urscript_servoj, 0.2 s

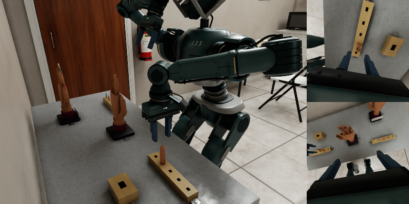R joints 136 33 -79 126 -63 97 -83, 294 -86 368, 43 0 -90, -1 -100 0, 110. L joints 116 57 -119 111 -79 79 -39, 428 266 134, 0 0 -100, 100 2 0, 40. Torso joints 310. Base. Camera 740 773 510, -45 -80 -40, -87 50 -3
servoj([2.3677, 0.5802, -1.3858, 2.1944, -1.1023, 1.6975, -1.4556]) # right
rq_move(0) # right
servoj([2.0217, 0.9871, -2.0757, 1.9291, -1.3781, 1.3744, -0.6885]) # left
rq_move(162) # left
set_torso([0.310])
set_base([0.000, 0.000, 0.0000])

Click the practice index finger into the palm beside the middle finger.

servoj([2.0003, 1.0045, -2.0881, 1.9293, -1.4056, 1.3570, -0.7013]) # left
set_base([0.000, 0.000, 0.0003])
